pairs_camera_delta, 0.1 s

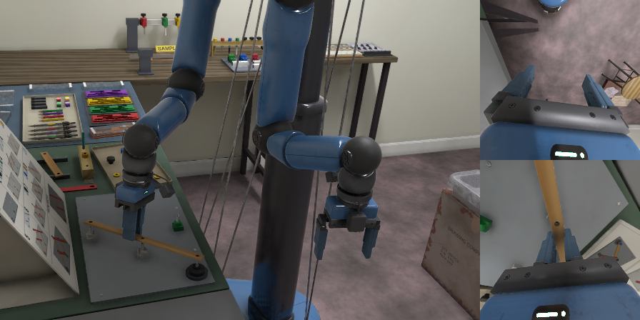R -250 168 1265, -14 94 30, -35 23 -91, 20. L 215 190 1138, -7 89 45, 99 0 16, 94. Base. Camera 1604, 7 -89 -45

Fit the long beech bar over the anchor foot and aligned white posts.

R: position x=+1 y=+5 z=+3 grip=-10 | L: position x=+0 y=+0 z=+0 | base forward=+0 left=+0 turn_left=+0.0
